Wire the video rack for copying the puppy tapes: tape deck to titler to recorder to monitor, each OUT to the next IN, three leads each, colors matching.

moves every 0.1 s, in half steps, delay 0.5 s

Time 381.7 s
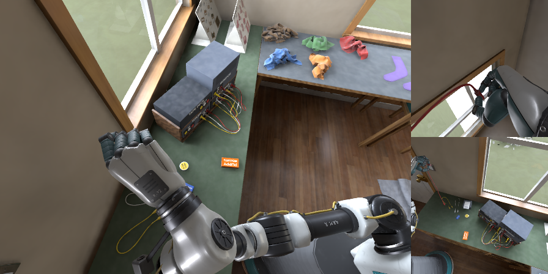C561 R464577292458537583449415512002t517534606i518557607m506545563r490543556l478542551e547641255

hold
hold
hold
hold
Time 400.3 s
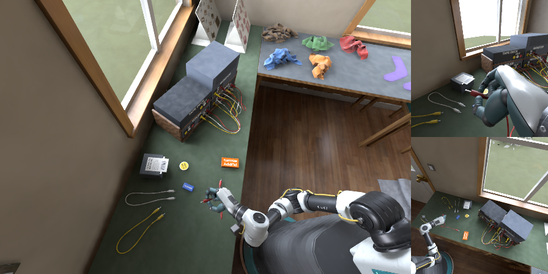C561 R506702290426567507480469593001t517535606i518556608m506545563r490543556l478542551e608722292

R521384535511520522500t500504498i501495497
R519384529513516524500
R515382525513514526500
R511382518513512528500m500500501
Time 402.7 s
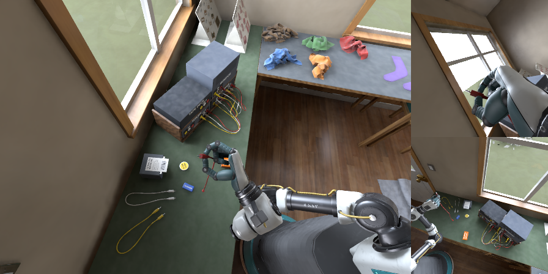C561 R500618302406508532524452584001t518534606i519556609m506545563r490543556l478542551e567697288

hold
B499496497
B499488492
B497478487
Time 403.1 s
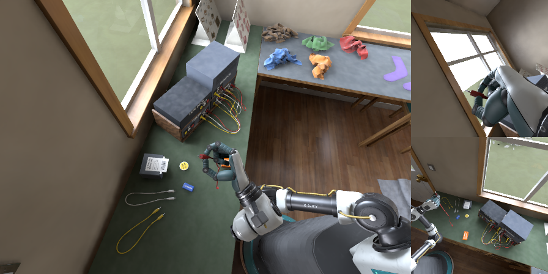C561 R500618301406508532524452584001t518534606i519556609m506545564r490543556l478542551e567697288

B496470482
B495463478
B495458474
B494454471
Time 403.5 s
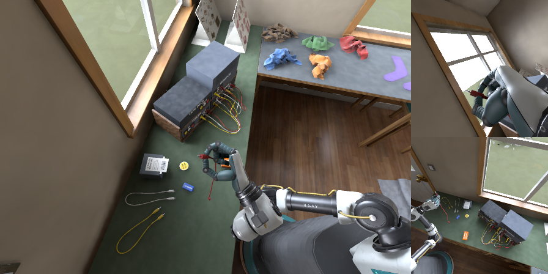C561 R500618302406508532525452584001t518534606i519556609m506545564r490543556l478542551e567697289

R504496496 B493452470
B493452470
B493454471
B494458473
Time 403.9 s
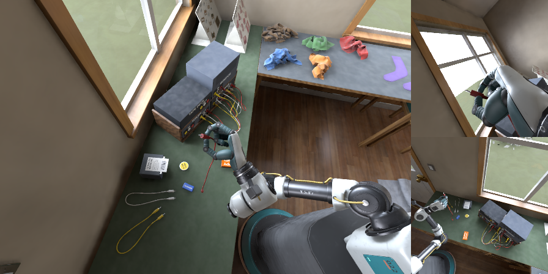C561 R501618320407509537529452583001t518534606i519556609m506545564r490543556l478542551e567697305

B495463477
B496470481
B497477486
B498486491
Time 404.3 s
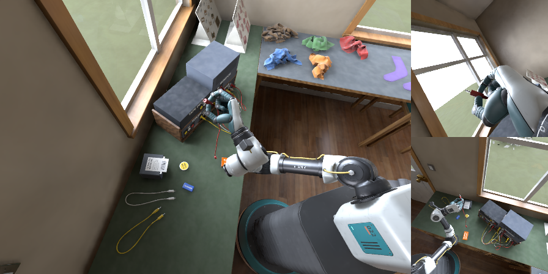C561 R504618356411509545536452580001t518534606i519556609m506545564r490543556l478542551e569697336

hold
hold
hold
hold
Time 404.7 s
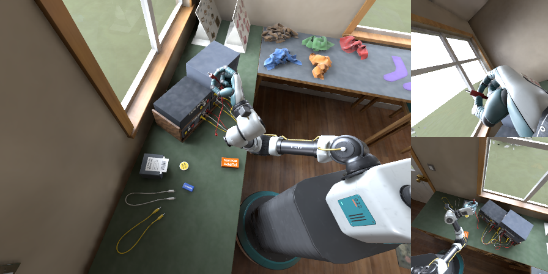C561 R508618377414509550541452578001t518534606i519556609m506545564r490543556l478542551e571697349

hold
hold
hold
hold
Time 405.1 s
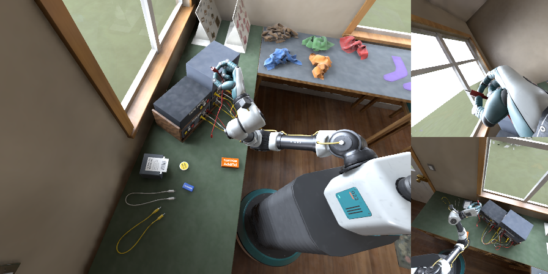C561 R510618382415508552542452577001t518534606i519556609m506545564r490543556l478542551e572697354

hold
hold
hold
hold
